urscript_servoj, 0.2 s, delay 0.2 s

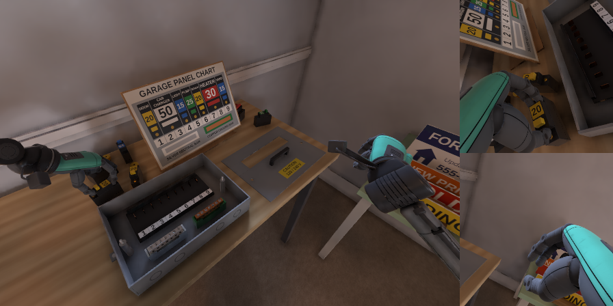R joints -5 41 0 137 -15 -79 74, 470 -361 183, 53 -17 -83, 57 -66 50, 20, tips 15 29 124, 24 64 125, 6 65 126, -10 40 66, -21 39 60. L joints 27 67 -26 99 84 -57 -28, 500 330 83, 0 0 -100, -75 66 0, 38, tips 15 -21 124, 23 -74 125, 6 -74 125, -10 -41 57, -22 -41 52. Torso joints 269. Base. Camera 130 -5 534, 73 -5 -68, -6 -100 1
servoj([-0.0900, 0.7140, 0.0036, 2.3894, -0.2677, -1.3837, 1.2878]) # right
rq_move(201) # right
set_thumb([0.015, 0.029, 0.124]) # right
set_index([0.024, 0.064, 0.125]) # right
set_middle([0.006, 0.065, 0.126]) # right
set_ring([-0.010, 0.040, 0.066]) # right
set_little([-0.021, 0.039, 0.060]) # right
servoj([0.4749, 1.1619, -0.4513, 1.7209, 1.4703, -0.9980, -0.4857]) # left
rq_move(154) # left
set_thumb([0.015, -0.021, 0.124]) # left
set_index([0.023, -0.074, 0.125]) # left
set_middle([0.006, -0.074, 0.125]) # left
set_ring([-0.010, -0.041, 0.057]) # left
set_little([-0.022, -0.041, 0.052]) # left
set_torso([0.269])
set_base([0.000, 0.000, 0.0000])

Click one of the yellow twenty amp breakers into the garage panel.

servoj([-0.0928, 0.7142, 0.0055, 2.3914, -0.2679, -1.3832, 1.2883]) # right
rq_move(202) # right
set_little([-0.021, 0.039, 0.059]) # right
servoj([0.4437, 1.3351, -0.3573, 1.9537, 1.3995, -0.9550, -0.1308]) # left
rq_move(192) # left
set_thumb([0.017, -0.047, 0.116]) # left
set_index([0.022, -0.059, 0.121]) # left
set_middle([0.006, -0.061, 0.121]) # left
set_ring([-0.010, -0.043, 0.056]) # left
set_little([-0.022, -0.042, 0.051]) # left
set_base([0.000, 0.000, 0.0001])
